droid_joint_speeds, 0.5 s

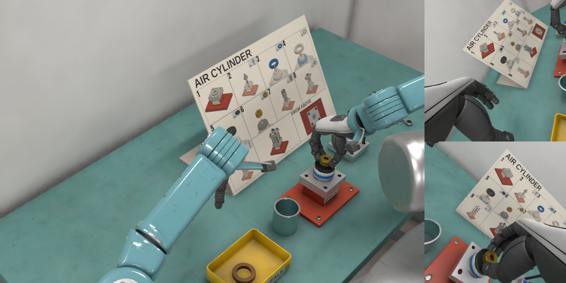R joints 143 35 -111 123 79 -68 84, 513 -101 128, 0 0 -100, 99 13 0, 19, tips 15 29 124, 24 63 125, 7 65 125. L joints 116 54 -72 120 79 -86 50, 525 189 172, 0 0 -100, -96 28 0, 57, tips 15 -10 124, 21 -83 126, 4 -83 125. Torso joints 151. Base. Camera -159 616 1005, 64 -40 -66, -52 -85 0

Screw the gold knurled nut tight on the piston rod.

[0.02, -0.80, -0.13, -0.74, 0.80, -0.94, 1.79, 0.95, 0.000, 0.000, 0.000, 0.000, 0.000, 0.000, 0.000, 0.000, 0.000, 0.00, 0.00, 0.00, 0.00, 0.00, 0.00, 0.00, 0.39, 0.000, 0.000, 0.000, 0.000, 0.000, 0.000, 0.000, 0.000, 0.000, 0.000, 0.000, 0.000, 0.000]
